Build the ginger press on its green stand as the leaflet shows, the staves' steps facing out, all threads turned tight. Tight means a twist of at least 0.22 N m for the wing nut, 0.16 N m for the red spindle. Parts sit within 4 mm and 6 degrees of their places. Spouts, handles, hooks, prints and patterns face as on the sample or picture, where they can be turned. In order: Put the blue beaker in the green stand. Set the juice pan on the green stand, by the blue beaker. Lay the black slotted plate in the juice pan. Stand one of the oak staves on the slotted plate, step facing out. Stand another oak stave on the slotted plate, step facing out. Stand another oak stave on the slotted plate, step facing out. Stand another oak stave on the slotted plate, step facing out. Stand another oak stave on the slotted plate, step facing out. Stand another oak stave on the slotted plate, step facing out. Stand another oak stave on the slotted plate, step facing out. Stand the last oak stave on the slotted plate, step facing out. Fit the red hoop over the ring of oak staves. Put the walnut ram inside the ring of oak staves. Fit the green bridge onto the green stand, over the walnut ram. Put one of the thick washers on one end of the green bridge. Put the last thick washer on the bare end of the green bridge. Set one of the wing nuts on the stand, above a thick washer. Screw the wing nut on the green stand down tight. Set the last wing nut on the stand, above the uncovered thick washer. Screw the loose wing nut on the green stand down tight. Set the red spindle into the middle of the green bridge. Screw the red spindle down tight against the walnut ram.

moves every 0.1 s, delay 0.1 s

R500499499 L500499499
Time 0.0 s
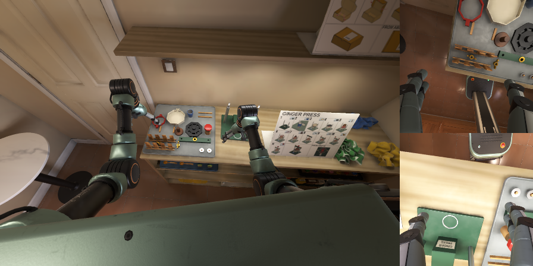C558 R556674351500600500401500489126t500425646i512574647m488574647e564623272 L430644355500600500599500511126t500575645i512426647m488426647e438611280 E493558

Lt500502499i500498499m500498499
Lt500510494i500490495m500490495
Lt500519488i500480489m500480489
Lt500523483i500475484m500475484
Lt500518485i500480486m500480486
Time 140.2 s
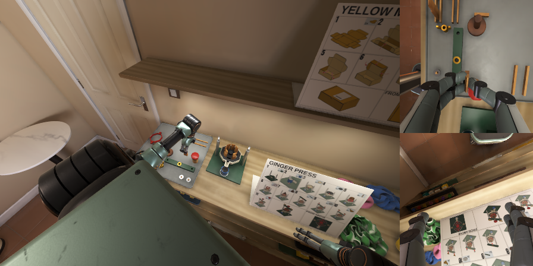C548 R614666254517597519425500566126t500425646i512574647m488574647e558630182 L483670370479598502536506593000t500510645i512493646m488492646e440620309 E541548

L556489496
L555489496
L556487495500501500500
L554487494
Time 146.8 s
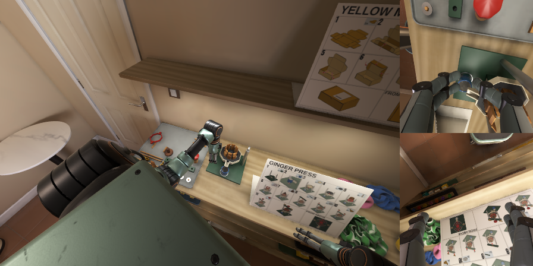C548 R614666254517597519425500566126t500425646i512574647m488574647e558630182 L523674357511599491527506596020t500519645i512482647m488482647e466626302 E541548

hold
hold
hold
hold
B498502499
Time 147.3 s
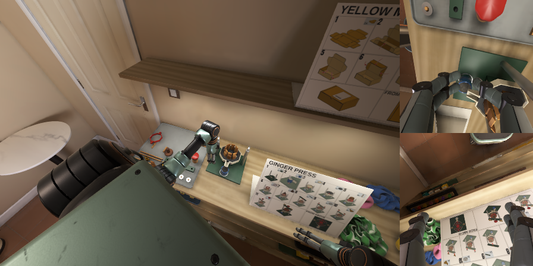C548 R614666254517597519425500566126t500425646i512574647m488574647e558630182 L522674357512599491526506596020t500519645i512482647m488482647e464626302 E541548

B494507495
B487515491
B481524486
B475531482
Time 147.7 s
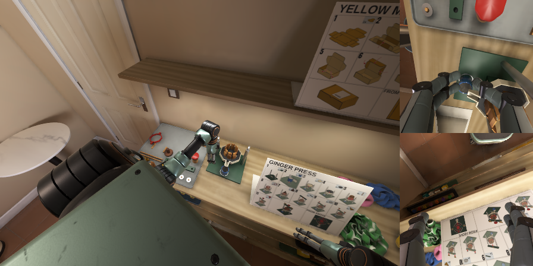C548 R613666254516597519425499566126t500425646i512574647m488574647e555630181 L521674357512599491526506596020t500519645i512482647m488482647e461626302 E541548

B469538477
B465543474
B462549471
B459553468
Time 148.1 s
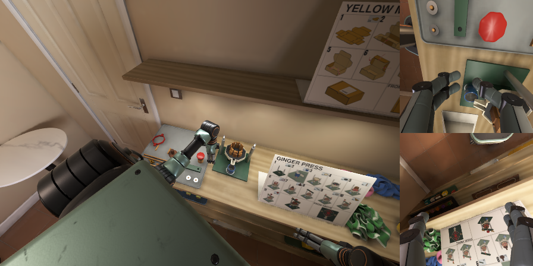C548 R613666254517597519425500566126t500425646i512574647m488574647e557630181 L522674357512599491526506596020t500519645i512482647m488482647e463626302 E541548

B457554467
B456555467
B455557466
B456557466
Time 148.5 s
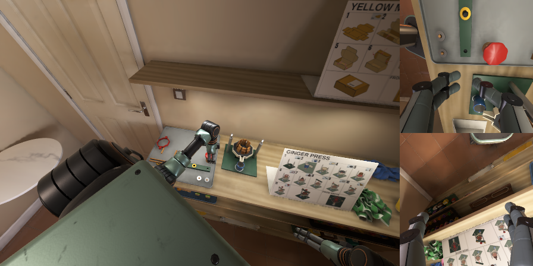C548 R614666254517597519425500566126t500425646i512574647m488574647e558630182 L522674357512599491526506596020t500519645i512482647m488482647e464626302 E541548

B458554467
B460551470
B463546472
B466542475
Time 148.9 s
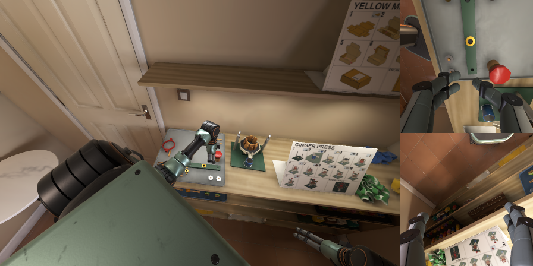C548 R615665254517597519425500566126t500425646i512574647m488574647e559630182 L523674357513599491526505596020t500519645i512482647m488482647e465626302 E541548

B472535478
B477528483
B482522487
B489513492
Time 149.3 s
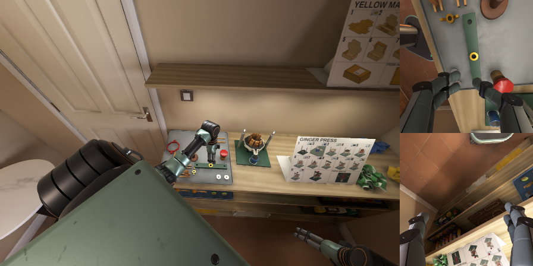C548 R615666254517597519425500566126t500425646i512574647m488574647e559630182 L523674357513599491526506596020t500519645i512482647m488482647e465626302 E541548

B496505496
hold
hold
L498494498500500499500 B500500500
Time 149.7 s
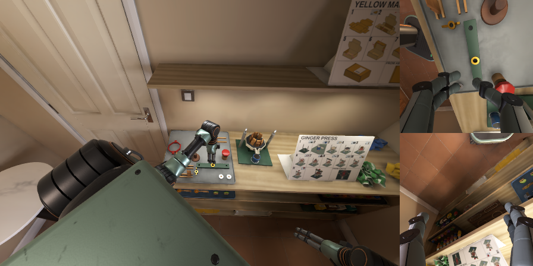C548 R615666254517597519425500566126t500425646i512574647m488574647e559630182 L523674357513599491526506596020t500519645i512482647m488482647e465626302 E541548

L490488497500499498500
L477487495499497494500
L467491493498496491500
L459497490497495487500
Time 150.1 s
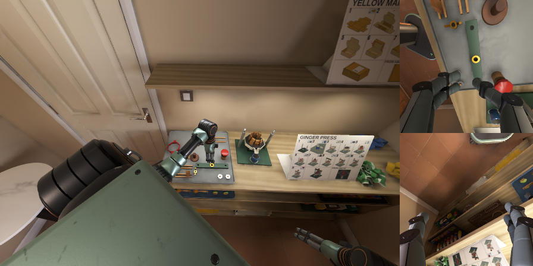C548 R614666254517597519425500566126t500425646i512574647m488574647e557630181 L518671356516598491525505597020t500519645i512482647m488482647e457626302 E541548

L456503487497494485500
L455507486497493484500
L456510485497493484500
L460513485497493484500
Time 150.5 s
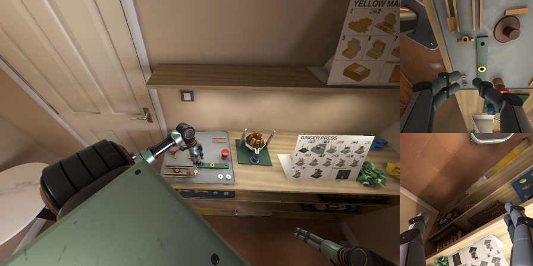C548 R614666254517597519425500566126t500425646i512574647m488574647e558630182 L502672352536593490517504598020t500519645i512482647m488482647e424615303 E541548

L464515486498493484500
L473517489499494486500
L479520492499495489500
L489517495500497493500
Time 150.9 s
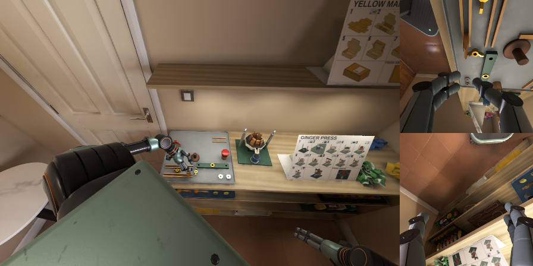C548 R614666254517597519425500566126t500425646i512574647m488574647e559630182 L488678346555583491509505599020t500519645i512482647m488482647e402597303 E541548

L495513497
L499507498
L500502499500500500500
hold
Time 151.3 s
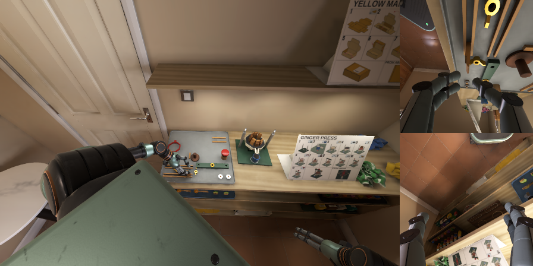C548 R614666254517597519425500566126t500425646i512574647m488574647e558630182 L485684345561579493507504600020t500519645i512482647m488482647e402599299 E541548

hold
L499504499
L498509499
L498512499500500499500
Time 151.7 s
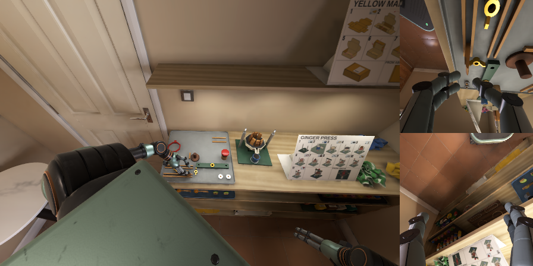C548 R614666254517597519425500566126t500425646i512574647m488574647e558630182 L484685345561579492507505600020t500519645i512482647m488482647e402599299 E541548

L499512499t500496500i500505500m500505500
L500511499500500500500t500495500i500506500
L500509499t500495500m500505500
L500505499t500495500i500506500m500506500
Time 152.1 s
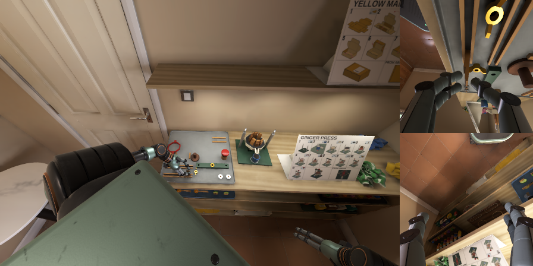C548 R614666254517597519425500566126t500425646i512574647m488574647e558630182 L484691346561579492507505600013t500515645i512486647m488485647e406604296 E541548

Lt500495500i500506500m500505500
Lt500495500i500506500m500506500
Lt500495500i500506500m500506500
Lt500500499i500501499m500506500
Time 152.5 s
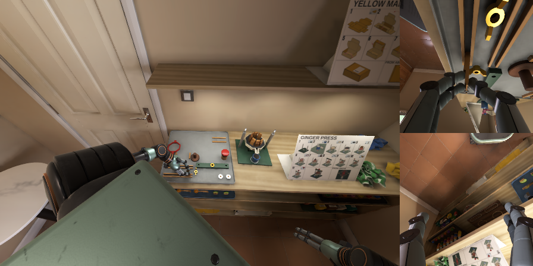C548 R614666254517597519425500566126t500425646i512574647m488574647e558630182 L484692346561579492507505600003t500511646i512491648m488491647e407606295 E541548

Lt500492496i500507496m500506497
Lt500484492i500513493m500511494
Lt500477488i500517492m500514492
L500498499t500479489
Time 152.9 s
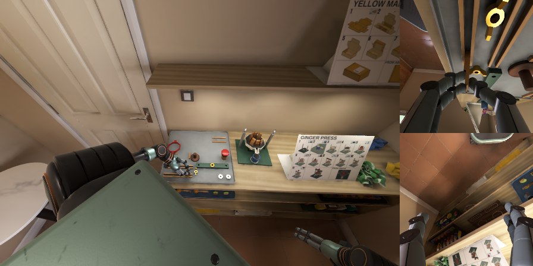C548 R614666254517597519425500566126t500425646i512574647m488574647e558630182 L484692345561579492507505600000t500510645i512492647m488493646e407606295 E541548

L500492499i500517492
L500485499
L501481500500496500500
L503480501500492500500
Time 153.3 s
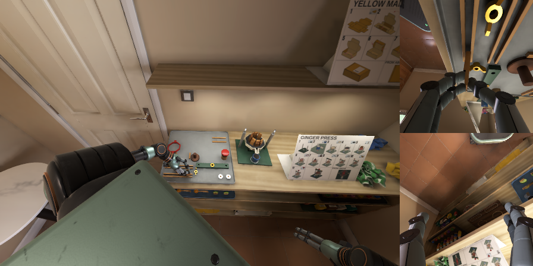C548 R614666254517597519425500566126t500425646i512574647m488574647e558630182 L484688346561579492506505600000t500509645i512492647m488493646e405603297 E541548

L506482501500487500500
L507486501501484500500
L508489502501483500500
L508490502500482500500
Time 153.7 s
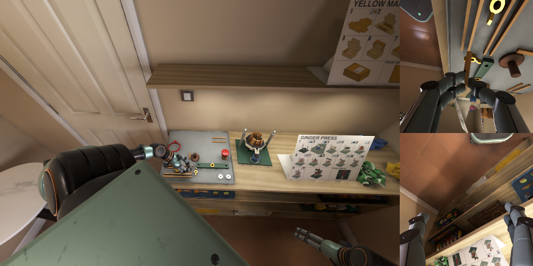C548 R614666254517597519425500566126t500425646i512574647m488574647e558630182 L487682347561579505487504599000t500509645i512492647m488493646e400596298 E541548

L508491503500482499500
L508491503500482499500
L511491504500481500500
L513491506500482500500
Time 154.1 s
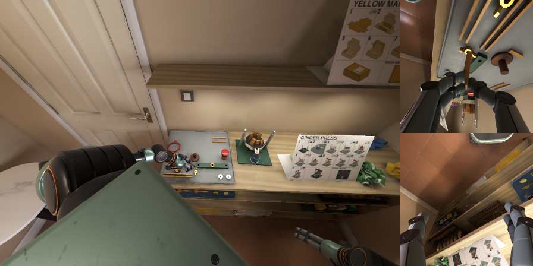C548 R614666254517597519425500566126t500425646i512574647m488574647e558630182 L490678349558579520463504593000t500509645i512492647m488493646e399596296 E541548

L514492508500484500500
L514492508500486500500
L512494507500489500500
L508496504500493500500
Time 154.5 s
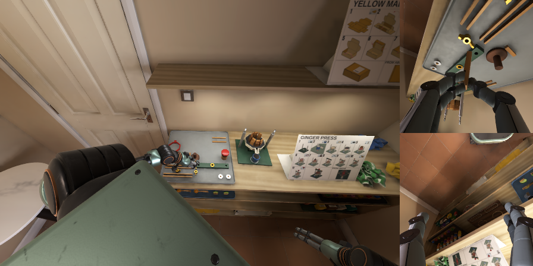C548 R614666254517597519425500566126t500425646i512574647m488574647e558630182 L495675353552579532443504582000t500509645i512492647m488493646e402603291 E541548

L504497502
L501498500
hold
Lm500515492
hold
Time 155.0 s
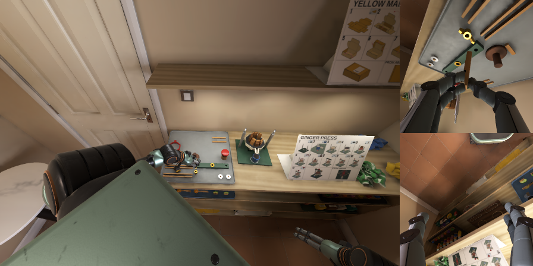C548 R614666254517597519425500566126t500425646i512574647m488574647e558630182 L497675354551579534440504580000t500509645i512492647m488493647e405606289 E541548

hold
L500500498
hold
hold
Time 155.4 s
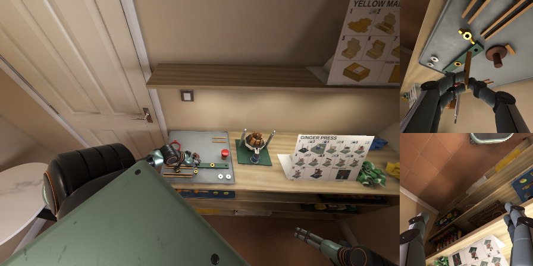C548 R614666254517597519425500566126t500425646i512574647m488574647e558630182 L497675354551579534440504580000t500509645i512492647m488493646e405607289 E541548

hold
B502501495
B509502482
B518503464
B527504448
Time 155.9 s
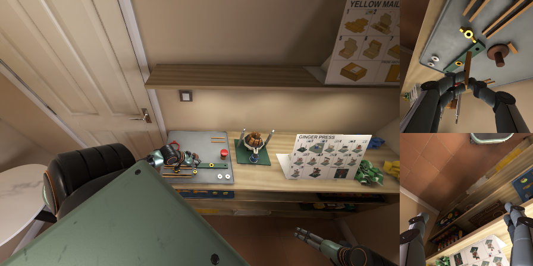C548 R615666255517597519425500566126t500425646i512574647m488574647e559630183 L497675354551579534440504580000t500509645i512492647m488493646e406607290 E541548

B532504439
B533504438
B528504445
B521503458
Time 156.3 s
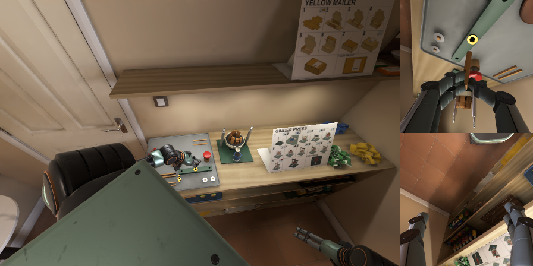C548 R614666254517597519425500566126t500425646i512574647m488574647e558630181 L497675354551579534440505580000t500509645i512492647m488493646e405607288 E541548

B511502477
R496497494
hold
hold
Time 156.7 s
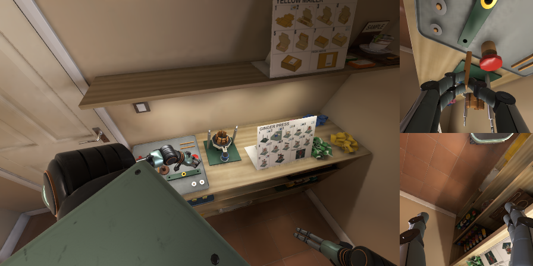C548 R613666253517597519425500566126t500425646i512574647m488574647e557630180 L496675353551579534440504580000t500509645i512492647m488493646e403606288 E541548

hold
hold
hold
hold
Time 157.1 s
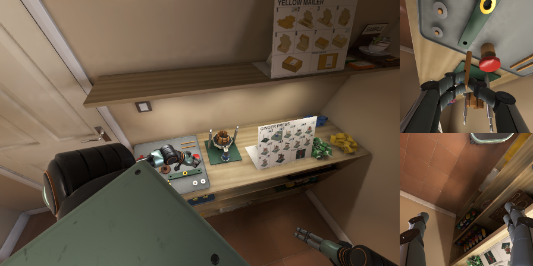C548 R614666254517597519425500566126t500425646i512574647m488574647e558630182 L497675354551579534440504580000t500509645i512492647m488493646e406607289 E541548

hold
hold
L500491499500499500500
L504483501500498500500
